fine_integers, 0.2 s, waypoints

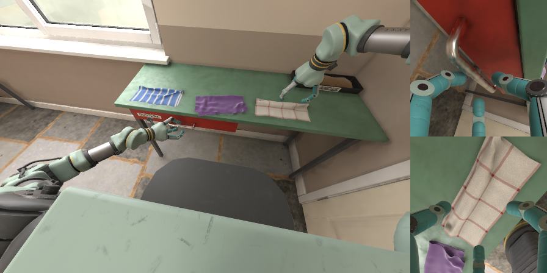R 639 -280 850, 21 -1 -98, -98 0 -21, 84, tips 0 -49 147, 43 25 147, -43 25 147. L 500 228 667, 69 -54 -48, 58 0 82, 41, tips 0 29 147, 25 -14 147, -25 -14 147. Base. Head 10 56. Camera 94 13 1243, 55 10 -83, 17 -98 0
63862,-28038,85017,-21142,21123,-2306,8351,0,-4947,14707,4325,2512,14667,-4292,2520,14666,50018,22819,66731,16845,12420,3240,4096,0,2879,14668,2459,-1409,14679,-2457,-1406,14685,0,0,0,1750,9781

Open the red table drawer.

63933,-28027,84951,-21210,21024,-2296,8410,0,-4971,14709,4350,2536,14669,-4319,2546,14668,51733,22310,65331,16886,12330,3285,4008,0,2862,14664,2456,-1394,14678,-2451,-1387,14681,4,2,0,1752,9781
